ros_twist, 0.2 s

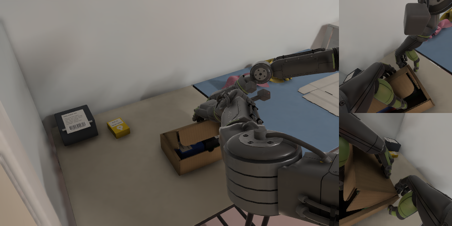R 657 -144 49, -2 25 -97, 93 36 7, 40, tips 15 19 124, 21 74 125, 4 75 125, -12 75 122, -28 77 110. L 615 -64 91, 10 -17 -98, -92 37 -16, 84, tips 15 2 125, 21 -97 126, 4 -98 125, -12 -96 121, -28 -95 107. Base. Camera 273 494 616, 56 -59 -59, -74 -67 -3

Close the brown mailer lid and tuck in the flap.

right_twist: {linear: {x: 0.000, y: 0.000, z: 0.000}, angular: {x: 0.00, y: 0.00, z: 0.00}}
right_gripper: {position: 0.040}
right_thumb: {thumb_x: 0.000, thumb_y: 0.000, thumb_z: 0.000}
right_index: {index_x: 0.000, index_y: 0.000, index_z: 0.000}
right_middle: {middle_x: 0.000, middle_y: 0.000, middle_z: 0.000}
right_ring: {ring_x: 0.000, ring_y: 0.000, ring_z: 0.000}
right_little: {little_x: 0.000, little_y: 0.000, little_z: 0.000}
left_twist: {linear: {x: -0.001, y: -0.003, z: -0.012}, angular: {x: 0.09, y: 0.25, z: -0.02}}
left_gripper: {position: 0.070}
left_thumb: {thumb_x: 0.000, thumb_y: -0.013, thumb_z: 0.002}
left_index: {index_x: -0.002, index_y: 0.006, index_z: 0.002}
left_middle: {middle_x: 0.000, middle_y: 0.000, middle_z: 0.000}
left_ring: {ring_x: 0.000, ring_y: -0.005, ring_z: 0.000}
left_little: {little_x: 0.000, little_y: 0.000, little_z: 0.000}
cmd_vel: {linear: {x: 0.000, y: 0.000}, angular: {z: 0.00}}
